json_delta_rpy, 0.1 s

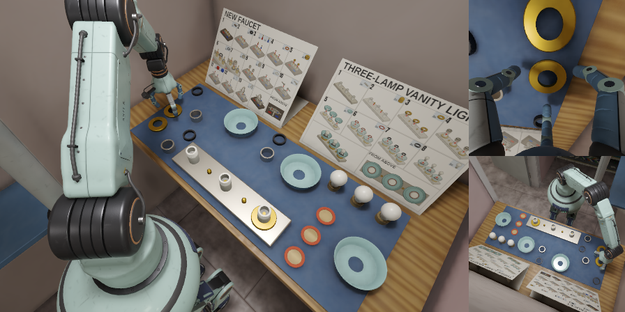R 379 439 51, -1 -1 -100, 33 94 -1, 94, tips 0 -55 146, 47 27 147, -47 28 147. Base. Camera 41 -279 743, 39 42 -82, 69 -72 -4

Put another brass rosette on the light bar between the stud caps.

{"arm": {"position": {"x": 0.0, "y": 0.2, "z": -0.7}}}
